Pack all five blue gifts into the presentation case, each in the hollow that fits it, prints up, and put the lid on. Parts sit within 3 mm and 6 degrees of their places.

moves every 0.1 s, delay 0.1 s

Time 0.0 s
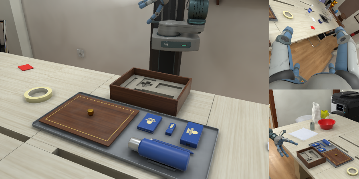C527 R508533545411545497499506600160t500407658i593500658m500593658r407500658e594478599

hold
B504500500
B513500500
B526500499
B538500499
B548500499
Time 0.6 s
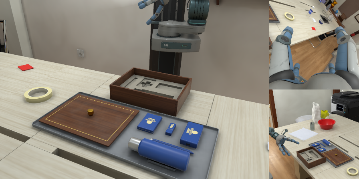C527 R507532535411545496499506600160t500407658i593500658m500593658r407500658e593478589

B555500499
B560500498
B563500498
B562500498
B558500499
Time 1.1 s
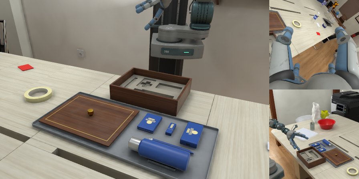C527 R504533506411545497499506600160t500407658i593500658m500593658r407500658e591478563

B552500499
B543500499
B532500499
B520500500
hold
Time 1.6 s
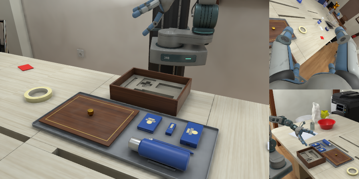C527 R501533482411545498500505600160t500407658i593500658m500593658r407500658e588478535

hold
hold
hold
hold
R501502497501498498500
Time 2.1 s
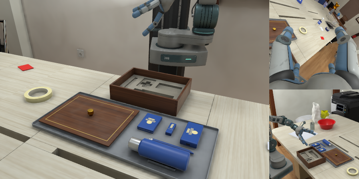C527 R501533482411545497500506600160t500407658i593500658m500593658r407500658e588478535

R502505492502496495500t500506500i494500500m500494500r506500500
R504509487503494491500t500512500i488500500m500488500r512500500
R505512484504491489500t500511500
R506513482505489488500t500511499i489500499m500489499r511500499
R507514480504487487500t500511500i489500500m500489500r511500500
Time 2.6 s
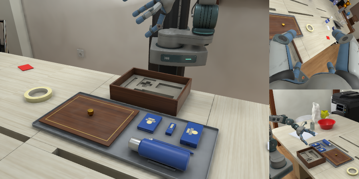C527 R503538475419558490487500599142t500420658i581500658m500581658r419500658e588478536

R507515478504486487500t500511500i489500500m500489500r511500500
R507514479503486487500t500512500i488500500m500488500r512500500
R507514478502485488500t500511500i489500500m500489500r511500500
R506515479501485488500t500512500i489500500m500489500r511500500
R506516479501484489500t500512500i489500500m500489500r511500500
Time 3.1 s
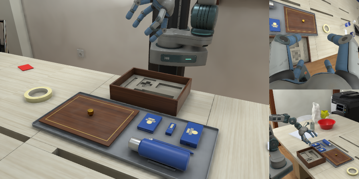C527 R507545464437574476465500594110t500437658i566500658m500566658r434500658e588479535

R506515479500484489500t500512500i489500500m500489500r511500500
R507515479499484489500t500512500i488500500m500488500r512500500
R506515479499483490500t500512500i488500500m500488500r512500500
R506517479498483491500t500512500i488500500m500488500r512500500
R506517478497483491500t500513500i487500500m500488500r513500500
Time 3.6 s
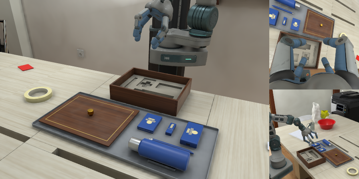C527 R511554452461583461440508579075t500455658i549500658m500549658r451500658e586479527

R507517476497482493500t500506500i487500500m500487500r513500500
R507519474497482496500t500505500i494500500m500494500r506500500
R509521473497482499500i494500500m500494500r506500500
R510522472498481502500t500504499i496500499m500496499r504500499
R511522470499482505500t500508497i489500496m500489496r511500496
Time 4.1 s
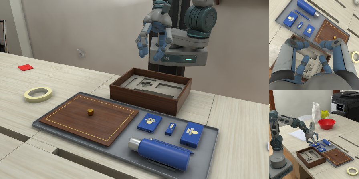C527 R516564439482584449418516556051t500466658i536500658m500536658r464500658e576478517

R510523469500483507500t500500499i499500500m500498500r501500500
R511523470501483508500t500498501
R510522470502483508500
R510521471504484508500
R509520472507485507500
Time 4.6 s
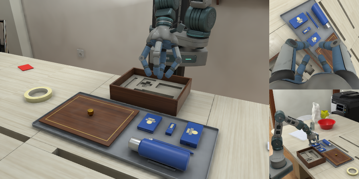C527 R521575423488583446404504527047t500467657i533500658m500533657r467500658e566480506

R509518474510486506500
R508516476512487504500
R507515478514488503500e492514469
R506514479515488503500e493517467
R508513479514488502500
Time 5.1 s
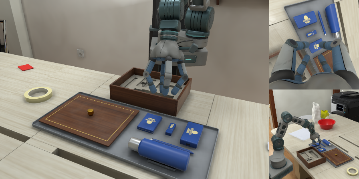C527 R525585410493593463400493502047t500467658i534500658m500533658r466500658e559486490

R507513479514489501500
R506514479514488500500
R506514479514488500500
R506515480513489500500
R506515483512490499500
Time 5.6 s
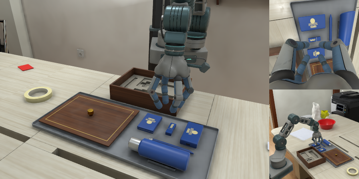C527 R529592399497599487402494479047t500467658i534500658m500533658r466500658e554496471

R504515487509492499500
R502515490506494499500
R502514494503496499500
R501513498
R500509500
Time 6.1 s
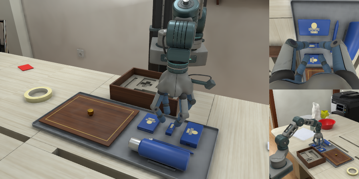C527 R531600394500600500406500467047t500467658i534500658m500533658r466500658e550506458

R499506501
hold
hold
hold
R501507500500501500500t500502499i497500499m500497499r503500499
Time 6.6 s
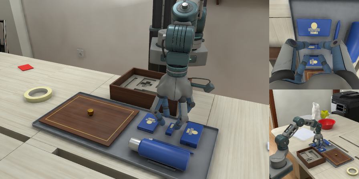C527 R530602395500600500406500467047t500467658i534500658m500533658r466500658e550507457

R501514500t500506498i491500497m500492497r509500497
R500516500500501500500t500502499i497500499m500497499r503500499
R500514500t500504499i493500498m500493498r507500498
R500509500t500497501i503500501m500503501r497500501
Rt500501500i497500500m500497500r503500500
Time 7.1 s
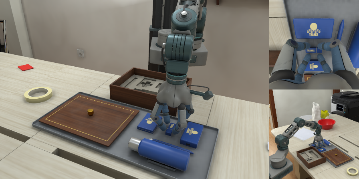C527 R531609394500600500405500468037t500471656i527500656m500527656r473500656e550510456

Rt500497501i503500501m500504501r496500501
Rt500502500i497500500m500497500r503500500
Rt500503501i498500501m500498501r502500501
hold
Rt500504501i497500501m500497501r503500501
Rt500505500i496500500m500496500r504500500
Rt500505500i499500500m500496500r504500500
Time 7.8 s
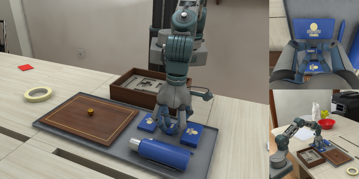C527 R531609394500600500405500468033t500473658i526500657m500525657r474500657e550510456

Rt500502499i498500499m500498499r502500499
Rt500505497i492500496m500492496r508500496
Rt500509496i486500494m500486494r514500494
Rt500507497i488500495m500488495r512500495
Rt500503499i496500498m500495498r505500498
Rt500502499i495500498m500496498r504500498
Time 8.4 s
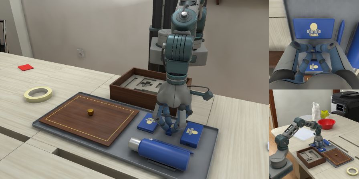C527 R531608394500600500405500468021t500480656i520500655m500519655r481500655e550510456

Rt500503499i494500498m500495498r505500498
Ri493500497m500493497r506500497
Rt500504498i492500497m500492497r507500497
R500501501t500505498i491500496m500491496r508500496
R499493502t500506497i489500495m500490495r510500495
R499483503
R498471505
R498465509
R496465517
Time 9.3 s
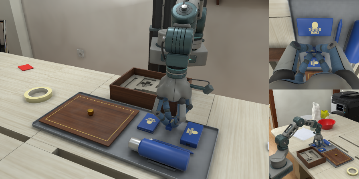C527 R530602396500600499405500468021t500480656i520500655m500519656r481500655e550506458

R494469526
R491479538501500500500
R488488547
R488495552e507481534
R487499553
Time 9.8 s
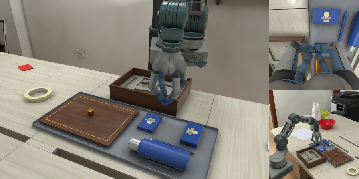C527 R527589412500600499405500468021t500480656i520500655m500519656r481500655e552493472

R488500553
R487500553
R487500554
R488500554
R487500553
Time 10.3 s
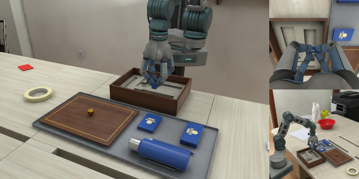C527 R520588443500600499405499468021t500480656i520500655m500519656r481500655e557483493

R487501551
R488506547
R490512540
R493517527
R496520515
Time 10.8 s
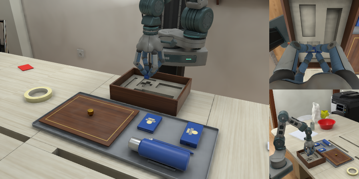C527 R515591466500600499405500468021t500480656i520500655m500519656r481500655e558481502

R499518506
R500513502
R500509500
R500506499
hold
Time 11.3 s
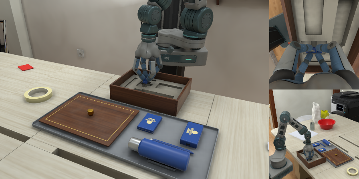C527 R514599470500600500405500468021t500480656i520500655m500519656r481500655e554482500

hold
hold
R499501500
R499503501499499500500
R498504501498499499500
R499505501
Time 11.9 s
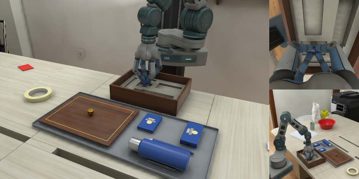C527 R514600470500600500405500468021t500480656i520500655m500519656r481500655e553482499

R499505500
R499505500499500500500
R500505500
R500505501
R500505500
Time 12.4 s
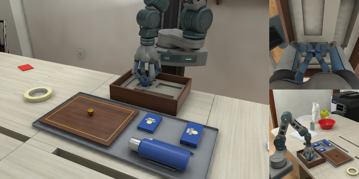C527 R513603470501600498406500467021t500480656i520500655m500519656r481500655e551483498

R500507500
R500507500
hold
hold
hold
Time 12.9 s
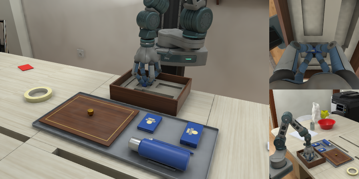C527 R513604470500600498406499467021t500480656i520500655m500519655r481500655e550483498

R500502500t500505498i491500496m500491496r508500496
R500500500500500500500t500500499i497500499m500498499r502500499
R500497500t500494501i505500501m500506501r494500501
R500495500t500492502i508500502m500509502r491500502
R500494500501500500500i509500502m500509502
R501494500502500500500i505500501m500505501
R501496500502500500500
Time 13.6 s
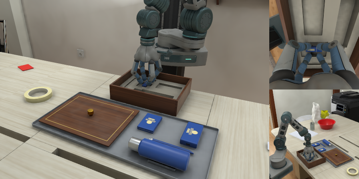C527 R513602470500600498406500467035t500473657i526500657m500526657r474500657e551483499

hold
hold
Rt500505500i496500500m500496500r504500500
hold
Rt500505500i496500500m500496500r504500500
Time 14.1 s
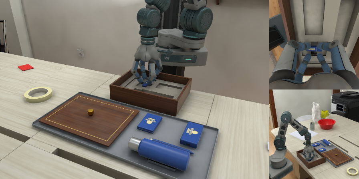C527 R513601470500600500406500467034t500474658i526500657m500527657r474500657e552482499

Rt500505500i495500500m500496500r504500500
Rt500505500m500496500r504500500
Rt500505500i495500500m500496500r504500500
Rt500505500i495500500m500496500r504500500
Rt500505500i495500500m500496500r504500500
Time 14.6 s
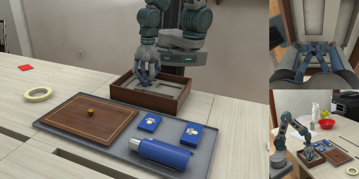C527 R513601470500600500406500467020t500482658i520500657m500521657r480500657e552482499

Rt500505500i495500500m500496500r504500500
Rt500505500i495500500m500495500r504500500
Rt500505500i495500500m500495500r504500500
Rt500505500i495500500m500495500r504500500
Rt500506500i495500500m500495500r504500500
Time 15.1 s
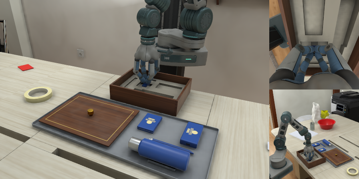C527 R513601470500600500406500467005t500490658i513500658m500514657r486500657e552482499

Ri494500499m500495500r505500500
Ri493500499m500495500r505500500
R500503500m500494499r506500499
R500506500m500494499r507500499
R500508500t500506497i492500496m500494497r507500497
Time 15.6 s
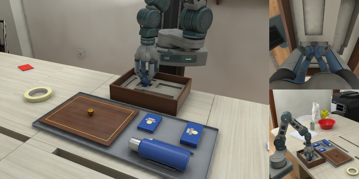C527 R513602470500600500406500467001t500491660i512500660m500511659r487500659e552482498

R500509500t500508495i489500494m500491495r509500495
R500511500t500511494i485500492m500487493r513500493
R500510500t500514492i480500488m500482489r518500489e497506497
R500508501i480500489
Rm500483490
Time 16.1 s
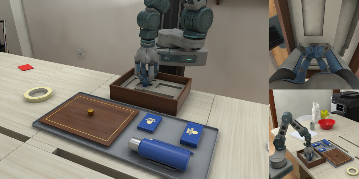C527 R513604470500600499406500467000t500492659i511500659m500509658r489500658e550483497

R500508501501500500500
hold
R500507501t500513493i481500489r517500490
R500499501t500508495i487500492m500489493r512500493
R500489500t500499497i497500496m500499497r502500497
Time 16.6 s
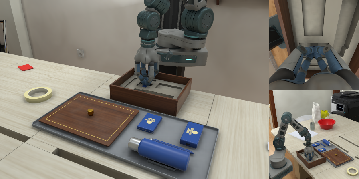C527 R513604470500600499406500467000t500492658i511500659m500509658r489500658e551484498

R500473497498500501500t500493499i505500498m500506499r496500499
R500462492494500502500t500493500i505500499m500507500r495500500
R501466484489500504500
R501476478485500505500r498500500
R501487475483500505500t500499500m500501500
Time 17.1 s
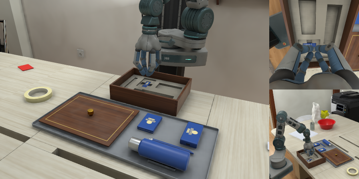C527 R513590465496599488406492468013t500484658i516500657m500516657r484500658e560480505

R501493474482500506500t500494500i505500500m500505500r495500500
R501495473482500506500t500483500i517500500m500517500r483500500
R501496470482500505500t500473500i528500500m500528500r472500500
R501497463483500505500t500469500i536500500m500536500r464500500
R501498455484500504500t500475500
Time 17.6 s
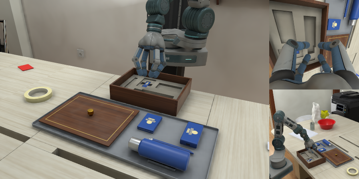C527 R513586449486590459407473473054t500463658i536500658m500536658r464500658e564479509

R502500450490500501500t500485499
R500502448497500499500e485510475
R500506450507500497500
R501508456513500496500
R499509463517500495500
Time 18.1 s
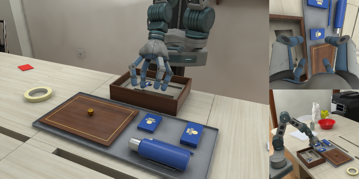C527 R513588421487589457407474474096t500443657i557500657m500557658r443500658e556484494

R500509469517500495500
R501509473517500495500
R500510475517500496500
R499511477516500496500
R500511479514500496500
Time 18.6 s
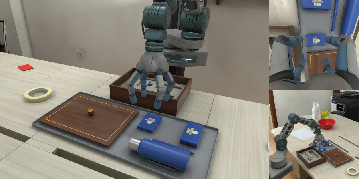C527 R513592409495599484405490469096t500443657i557500657m500557658r443500658e548492476

R500512484511500497500
R500514488508500498500
R500513494
R500511498
R500508500500500500500
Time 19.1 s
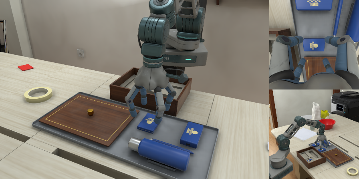C527 R513599403500600500405500468096t500443657i557500657m500557658r443500658e542503462

R500506500
hold
hold
hold
hold
R501507500t500504500i497500500m500496500r504500500
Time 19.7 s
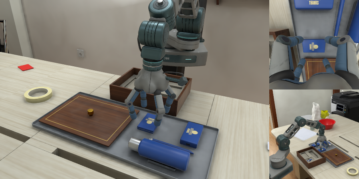C527 R513601403500600500405500468096t500443657i557500657m500557658r443500658e541504461

R501514500i493500500m500493500r507500500
R501517500i497500500m500497500r503500500
R500515501t500506500i491500499m500491499r509500499
R500509501t500501500i501500500m500501500r499500500
Rt500499500
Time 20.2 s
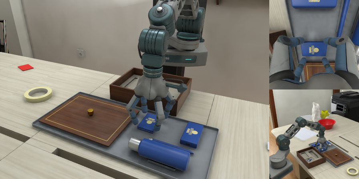C527 R514607403500600500405500468086t500447657i552500657m500552657r448500658e540506460

Rr496500500
Rt500505500i500500501m500499500r501500500
Rt500505500i499500500m500499500r501500500
Rt500505500i499500500m500499500r501500500
Ri495500499m500495499r506500499
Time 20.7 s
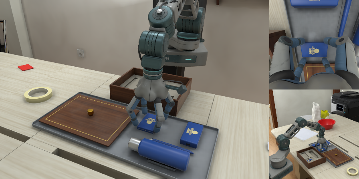C527 R514608403500600500405500468083t500450657i552500658m500552658r448500658e540507459

Rt500504499i491500499m500491499r510500499
Rt500505499i491500499m500490499r510500499
Rt500506499i492500499r509500499
Rt500506500i491500499m500491499r509500499
Rt500506499i491500498m500491498r509500498
Rt500506499i490500498m500490498r510500498
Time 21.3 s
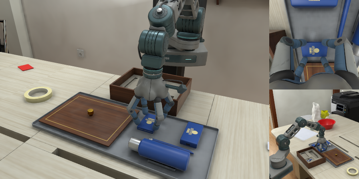C527 R514607403500600500405500468069t500456657i545500657m500544657r455500657e540506460

Rt500507499i489500498m500489498r512500498
R500497501t500508498i487500497m500488497r513500497
R500488502t500509498i486500497m500486497r514500497
R500477504i485500496m500485496r516500496
R500467507t500511498i484500496m500484496r517500496
R500464514t500511497i482500495m500482495r518500495
R499466522t500512497i481500495m500481495r520500495
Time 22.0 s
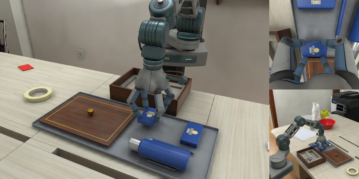C527 R514599405500600500405500468069t500456657i544500657m500544657r455500657e542502463

R499474534t500513496i480500494m500480494r521500494
R500484545t500514496i478500494m500478494r522500494
R500493552t500515496m500477493r523500493
R499497555e515483535
R498499555
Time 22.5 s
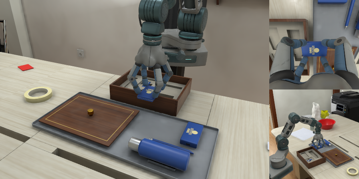C527 R514587427500600499405499468069t500456657i544500657m500544657r455500657e549488483

R499500555
R499500555
R499500555
R500502552
R499506547
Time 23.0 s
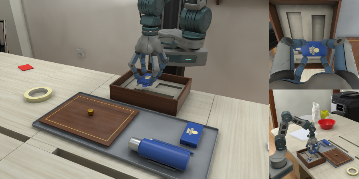C527 R514587453499600499405499468069t500456657i544500657m500544657r455500657e555482497

R499512537
R499517524
R499518512
R499515505
R500511501500500500500
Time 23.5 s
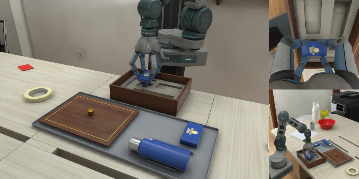C527 R513594470500600500405500468069t500456657i544500657m500544657r455500657e557480502

R500507500
R500504500
hold
hold
hold
